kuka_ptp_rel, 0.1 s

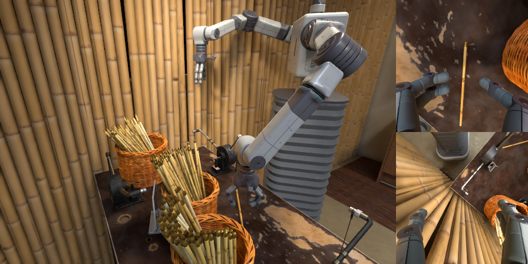R joints 110 -5 -113 70 118 -75 -22, 555 108 460, 0 0 -100, 0 100 0, 126, tips 0 -75 146, 12 74 147, -12 74 147. L joints 6 82 -60 71 -79 37 -9, 264 634 72, 0 -1 -100, 98 18 0, 50, tips 0 40 139, 12 -27 131, -12 -27 131. Torso joints 467. Camera 261 1326 625, 23 -90 -36, -97 -25 -1

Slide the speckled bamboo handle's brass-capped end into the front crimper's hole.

L: PTP_REL {A1 0.03, A2 -0.88, A3 0.01, A4 -1.10, A5 0.05, A6 -0.05, A7 -0.59}
L: GRIP(34.1)
L: SET_thumb({thumb_x 0.0, thumb_y -3.1, thumb_z -0.3})
L: SET_index({index_x 0.0, index_y -2.3, index_z 0.5})
L: SET_middle({middle_x 0.0, middle_y -2.3, middle_z 0.5})
